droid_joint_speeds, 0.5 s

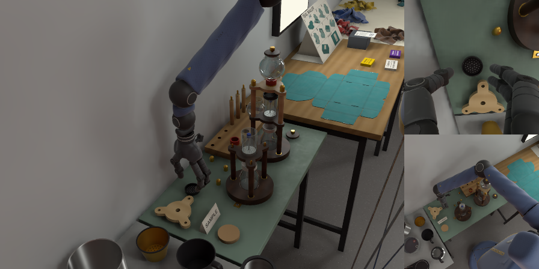R joints 82 -2 -128 68 -52 5 -4, 789 118 22, 0 0 -100, -98 19 0, 76, tips 0 -50 177, 15 49 178, -15 49 178. Torso joints 933. Base. Camera 164 998 946, 44 -70 -56, -87 -50 -7

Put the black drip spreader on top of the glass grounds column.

[-0.09, -0.04, -0.04, -0.13, 0.03, 0.00, -0.05, 0.60, 0.000, 0.018, 0.000, 0.000, -0.018, 0.000, 0.000, -0.017, 0.000, 0.000, 0.000, 0.000, 0.000]
